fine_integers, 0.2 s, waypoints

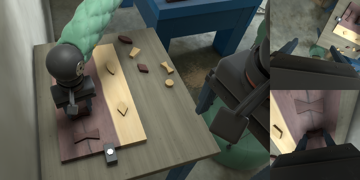R 989 -79 47, -1 0 -100, 100 -6 -1, 53. L 840 267 355, 0 0 -100, 0 -100 0, 110. Camera 1041 330 653, -32 -53 -79, -89 46 5
98888,-7886,4677,-22761,-21539,118,5275,83953,26670,35498,-31403,-9,29,11000

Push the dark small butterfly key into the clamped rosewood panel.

98951,-7912,4118,-22768,-21539,120,4175,83962,26684,35488,-31396,-9,14,11000
